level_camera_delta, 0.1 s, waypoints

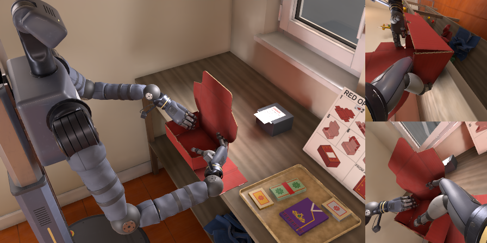R 50 946 1030, -49 16 86, 85 -11 51, 96, tips 15 -12 123, 24 106 124, 7 106 126, -10 40 66, -21 40 59. L -18 1020 1241, 59 74 32, -47 0 88, 22, tips 15 -29 124, 21 -67 126, 4 -65 125, -13 -64 122, -27 -65 109. Base. Camera 1808, -3 63 78, 100 5 0

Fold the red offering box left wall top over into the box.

R499501500499500500500t500500500i500500500m500500500r500500500l500500500 L498501505500500500488t502487496i500508498m500505499r500505500l500504500 B500500500
